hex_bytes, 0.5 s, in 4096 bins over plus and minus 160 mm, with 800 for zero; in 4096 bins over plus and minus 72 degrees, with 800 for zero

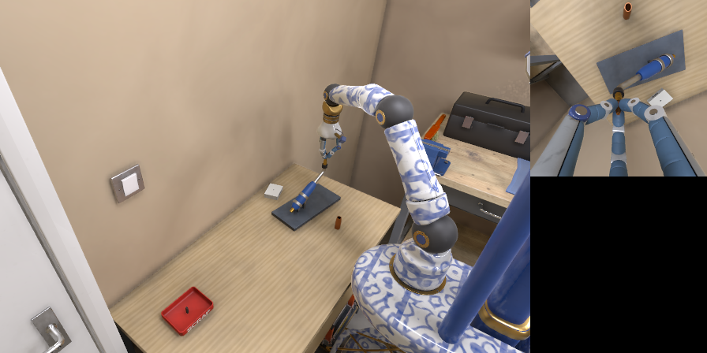R 252 746 1153, 1 100 -1, -99 1 13, 3, tips 0 -10 147, 8 5 147, -9 5 146. Base. Camera 977, 1 60 80, 100 -1 0

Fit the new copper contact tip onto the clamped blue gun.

7FD8048008007F8E52FFF8008008008008008007F3803809800800800
